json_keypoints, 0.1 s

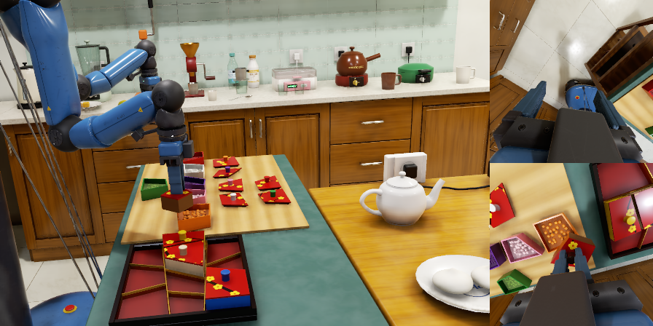R 258 -475 121, 1 1 -100, -64 -77 -1, 17. L 555 299 167, 0 0 -100, 0 -100 0, 94. Base. Camera -232 -1492 531, 53 79 -31, 82 -57 -5
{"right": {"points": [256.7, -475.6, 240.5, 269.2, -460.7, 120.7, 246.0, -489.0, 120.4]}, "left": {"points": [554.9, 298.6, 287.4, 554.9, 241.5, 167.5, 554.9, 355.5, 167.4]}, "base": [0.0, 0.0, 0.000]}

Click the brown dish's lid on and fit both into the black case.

{"right": {"points": [231.8, -537.5, 240.3, 236.6, -528.4, 120.3, 226.8, -546.0, 120.3]}, "left": {"points": [554.8, 298.2, 287.5, 554.7, 241.2, 167.5, 554.7, 355.2, 167.5]}}
